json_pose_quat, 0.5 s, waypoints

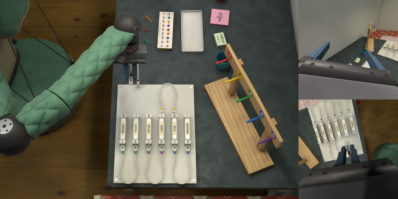R 678 -314 217, 7 -39 -92, -99 -13 -2, 15. L 811 212 327, 81 -58 -8, -57 -74 -35, 110. Camera 920 -1088 1702, -10 42 -90, 98 17 -3
{"right": {"position": [0.678, -0.314, 0.217], "rotation": [0.124, 0.734, -0.649, 0.158], "gripper": 0.015}, "left": {"position": [0.811, 0.212, 0.327], "rotation": [0.088, 0.648, -0.349, 0.672], "gripper": 0.110}}

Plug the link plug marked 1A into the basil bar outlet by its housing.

{"right": {"position": [0.672, -0.322, 0.125], "rotation": [0.144, 0.740, -0.636, 0.166], "gripper": 0.000}, "left": {"position": [0.812, 0.211, 0.326]}}
